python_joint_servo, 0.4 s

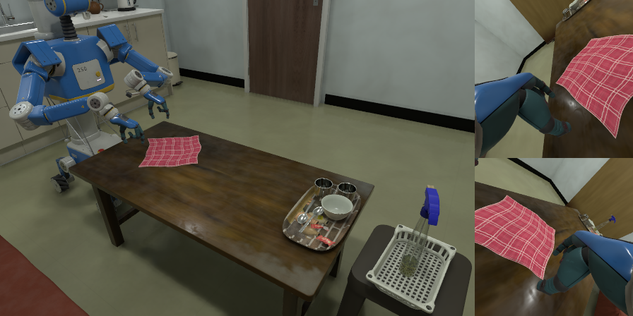R joints 42 50 -35 95 55 -64 15, 645 -195 110, 2 1 -100, 91 42 2, 43, tips 15 7 124, 15 87 125, 6 44 74. L joints 49 29 -51 110 19 -110 86, 553 62 111, 3 1 -100, -90 -43 -3, 43, tips 16 -7 124, 15 -86 125, 6 -44 74. Torso joints 303. Base. Camera 1740 -977 768, -48 70 -52, 84 55 -4
right.servo_j([0.731, 0.873, -0.606, 1.662, 0.964, -1.122, 0.264])
right.gripper.move(0.043)
right.move_thumb(0.015, 0.007, 0.124)
right.move_index(0.015, 0.087, 0.125)
right.move_middle(0.006, 0.044, 0.074)
left.servo_j([0.858, 0.504, -0.884, 1.918, 0.331, -1.928, 1.498])
left.gripper.move(0.043)
left.move_thumb(0.016, -0.007, 0.124)
left.move_index(0.015, -0.086, 0.125)
left.move_middle(0.006, -0.044, 0.074)
torso.move(0.303)
base.move(0.000, 0.000, 0.000)

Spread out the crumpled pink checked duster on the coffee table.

right.servo_j([0.758, 0.809, -0.638, 1.469, 1.077, -1.017, -0.014])
right.gripper.move(0.034)
right.move_thumb(0.015, 0.014, 0.124)
right.move_index(0.015, 0.080, 0.126)
left.servo_j([0.871, 0.334, -0.957, 1.751, 0.230, -1.977, 1.634])
left.gripper.move(0.033)
left.move_thumb(0.016, -0.012, 0.124)
left.move_index(0.015, -0.078, 0.125)
left.move_middle(0.007, -0.044, 0.074)
